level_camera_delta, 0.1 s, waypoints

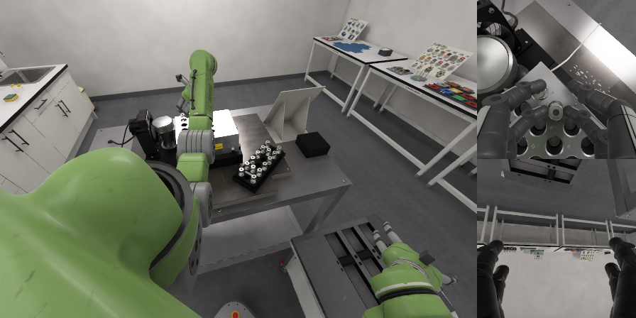R 439 506 152, 69 57 44, -53 0 85, 126, tips 18 -74 147, 18 74 147, -18 74 147, -18 -74 147. L -227 446 729, -43 87 25, 50 0 86, 26, tips 18 21 147, 18 -21 147, -18 -17 145, -18 17 145. Base. Head 42 46. Camera 1684, 0 72 69, 100 0 0

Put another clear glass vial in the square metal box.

R500500499499500499500t500500500i500500500m500500500r500500500 L500489499500500500502t500501500i500499500m500497500r500504500 B500500500 E498500
